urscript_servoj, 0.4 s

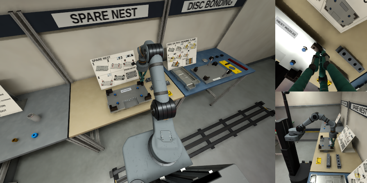R joints 17 -12 47 78 -17 65 68, 654 -86 105, 0 0 -100, 100 -1 0, 8. Torso joints 818. Base. Head -17 52. Camera 13 147 785, 59 -18 -78, -29 -96 0
servoj([0.3023, -0.2135, 0.8218, 1.3564, -0.3049, 1.1308, 1.1795])
rq_move(238)
set_torso([0.818])
set_base([0.000, 0.000, 0.0000])
set_head([-0.2908, 0.9010])

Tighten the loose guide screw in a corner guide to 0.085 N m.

servoj([0.1989, -0.0755, 0.8114, 1.3743, -0.3046, 1.1206, 1.9847])
rq_move(255)
